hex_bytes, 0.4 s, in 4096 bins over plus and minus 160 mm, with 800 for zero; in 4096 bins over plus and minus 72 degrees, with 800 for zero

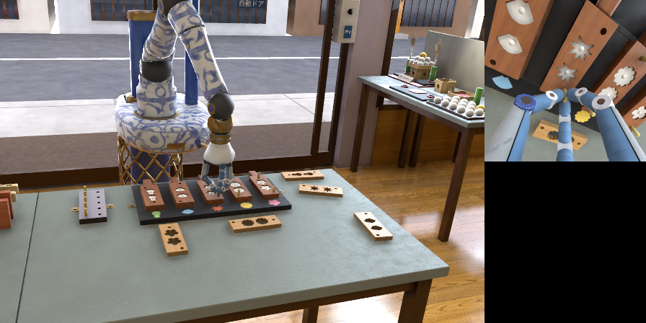R -39 604 1281, 1 100 3, 95 -2 31, 6, tips 0 -11 146, 9 5 147, -10 5 146. Base. Camera 664, 2 37 93, 100 -5 0

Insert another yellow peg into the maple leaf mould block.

7FE7FE7B081F7E3800EF18007D87F980F80E7F97F380A7FE800800800
